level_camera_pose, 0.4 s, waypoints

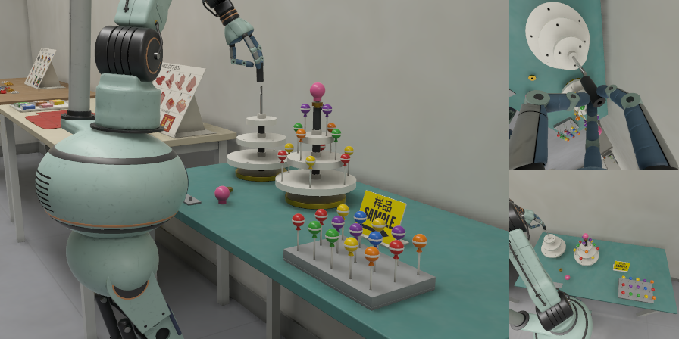R 6 140 1911, 51 86 -11, 84 -52 -17, 16, tips 0 -16 133, 16 4 149, -16 5 149. Base. Camera 499, 0 24 97, 100 0 0
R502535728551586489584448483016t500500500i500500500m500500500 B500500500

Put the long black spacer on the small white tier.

R504535729551585490584448483002t500500501i486497495m514498494
